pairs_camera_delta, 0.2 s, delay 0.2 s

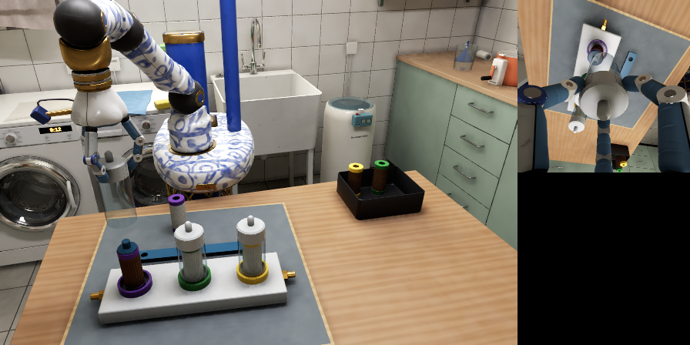R -273 -10 726, 1 89 46, 8 -46 88, 52, tips 0 -34 146, 29 16 146, -29 17 146. Base. Camera 1507, -2 -88 -47

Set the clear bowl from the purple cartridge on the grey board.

position x=-26 y=-14 z=+98 rotation rx=+0.7 ry=+29.2 rz=+15.2 grip=-15 thumb thumb_x=+0 thumb_y=+15 thumb_z=-5 index index_x=-19 index_y=-12 index_z=-8 middle middle_x=+20 middle_y=-12 middle_z=-8 | base forward=+0 left=+0 turn_left=+0.0
